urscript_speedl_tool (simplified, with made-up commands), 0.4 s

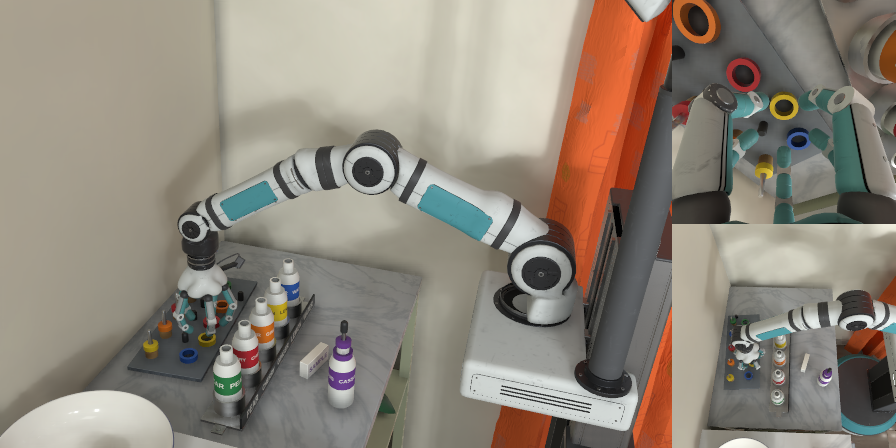R -262 925 1275, 0 100 0, -21 0 -98, 61, tips 0 -39 146, 37 -12 147, 22 31 146, -23 31 147, -37 -12 146. Base. Camera 995, 2 46 89, 100 -4 0

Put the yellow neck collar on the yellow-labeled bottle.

speedl(in_tool([0.000, -0.003, 0.081, 0.00, 0.00, 0.00]), a=5)
rq_move(173)
set_thumb([0.000, 0.016, 0.000])
set_index([-0.016, 0.005, 0.000])
set_middle([-0.008, -0.010, 0.001])
set_ring([0.010, -0.014, 0.000])
set_little([0.013, 0.005, 0.000])
set_base([0.000, 0.000, 0.000])
